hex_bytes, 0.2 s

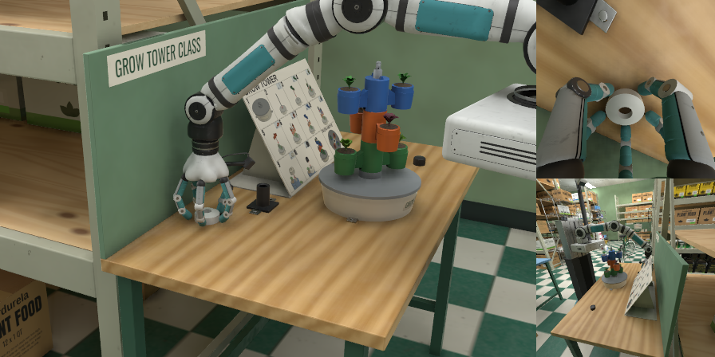R -131 636 1389, 0 100 -1, -70 0 -72, 66, tips 0 -41 147, 40 -13 147, 24 33 147, -24 33 146, -40 -13 147. Base. Camera 655, 1 37 93, 100 -2 0

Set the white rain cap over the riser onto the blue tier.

800800800800800800A2380083D8077AF81E7F77DB7D07FD8227CC7FD85281F7F7800800800
